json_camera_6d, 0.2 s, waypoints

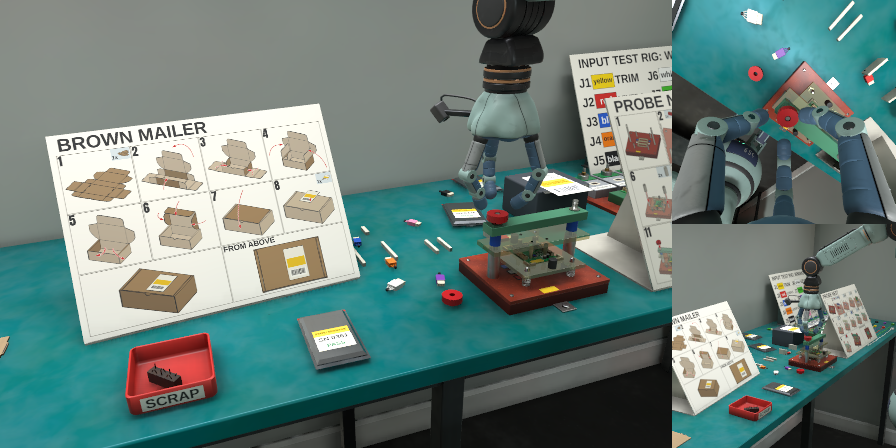R 230 -40 744, 4 92 39, 88 -22 43, 40, tips 0 -28 146, 25 13 147, -24 14 146. Base. Camera 424, -5 -92 -39
{"arm": {"position": [0.230, -0.040, 0.744], "rotation": [-0.480, -0.327, 0.814, 0.876, -0.224, 0.427], "gripper": 0.040, "thumb": [0.000, -0.028, 0.146], "index": [0.025, 0.013, 0.147], "middle": [-0.024, 0.014, 0.146]}, "base": [0.000, 0.000, 0.000]}

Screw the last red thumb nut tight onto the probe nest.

{"arm": {"position": [0.220, -0.047, 0.735], "rotation": [-0.680, -0.261, 0.685, 0.732, -0.297, 0.613], "gripper": 0.041, "thumb": [0.000, -0.028, 0.147], "index": [0.025, 0.014, 0.147], "middle": [-0.025, 0.014, 0.146]}, "base": [-0.001, 0.000, 0.000]}
